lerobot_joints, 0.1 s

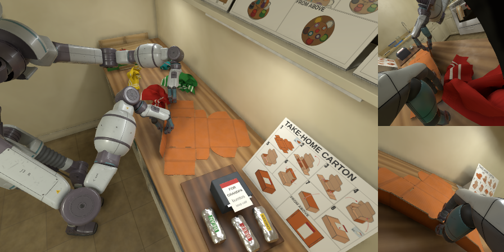R joints 74 24 -63 116 14 -101 70, 680 32 917, 12 -2 -99, 99 -10 12, 0, tips 23 48 152, 31 65 154, 6 66 152. L joints 70 48 -36 81 95 -91 -74, 723 344 888, 1 0 -100, 6 100 0, 59, tips 21 -18 153, 30 -97 154, 6 -97 155. Torso joints 461. Base. Camera 748 -695 1659, 5 71 -70, 100 -6 2
{"right_j1.pos": 74.2, "right_j2.pos": 23.9, "right_j3.pos": -63.3, "right_j4.pos": 116.5, "right_j5.pos": 13.7, "right_j6.pos": -101.1, "right_j7.pos": 70.4, "right_grip.pos": 0, "right_thumb_x.pos": 22.8, "right_thumb_y.pos": 47.9, "right_thumb_z.pos": 152.0, "right_index_x.pos": 30.6, "right_index_y.pos": 65.1, "right_index_z.pos": 153.5, "right_middle_x.pos": 6.2, "right_middle_y.pos": 66.4, "right_middle_z.pos": 152.5, "left_j1.pos": 69.5, "left_j2.pos": 47.8, "left_j3.pos": -35.6, "left_j4.pos": 81.4, "left_j5.pos": 94.6, "left_j6.pos": -90.9, "left_j7.pos": -73.6, "left_grip.pos": 49, "left_thumb_x.pos": 20.9, "left_thumb_y.pos": -18.3, "left_thumb_z.pos": 153.1, "left_index_x.pos": 30.1, "left_index_y.pos": -97.3, "left_index_z.pos": 154.2, "left_middle_x.pos": 5.7, "left_middle_y.pos": -97.4, "left_middle_z.pos": 154.5, "t1.pos": 461.4, "forward.pos": 0.0, "left.pos": 0.0, "turn_left.pos": 0.0}

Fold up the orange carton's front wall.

{"right_j1.pos": 74.2, "right_j2.pos": 23.8, "right_j3.pos": -63.3, "right_j4.pos": 116.2, "right_j5.pos": 13.7, "right_j6.pos": -101.0, "right_j7.pos": 70.4, "right_grip.pos": 0, "right_thumb_x.pos": 22.9, "right_thumb_y.pos": 70.8, "right_thumb_z.pos": 142.2, "right_index_x.pos": 29.6, "right_index_y.pos": 53.4, "right_index_z.pos": 148.6, "right_middle_x.pos": 6.3, "right_middle_y.pos": 57.5, "right_middle_z.pos": 148.1, "left_j1.pos": 68.9, "left_j2.pos": 47.6, "left_j3.pos": -35.7, "left_j4.pos": 80.8, "left_j5.pos": 94.1, "left_j6.pos": -90.3, "left_j7.pos": -74.5, "left_grip.pos": 48, "left_thumb_x.pos": 20.9, "left_thumb_y.pos": -19.3, "left_thumb_z.pos": 153.1, "left_index_x.pos": 30.2, "left_index_y.pos": -97.3, "left_index_z.pos": 155.2, "left_middle_x.pos": 5.7, "left_middle_y.pos": -96.4, "left_middle_z.pos": 154.5, "t1.pos": 461.3, "forward.pos": 0.0, "left.pos": 0.0, "turn_left.pos": 0.0}
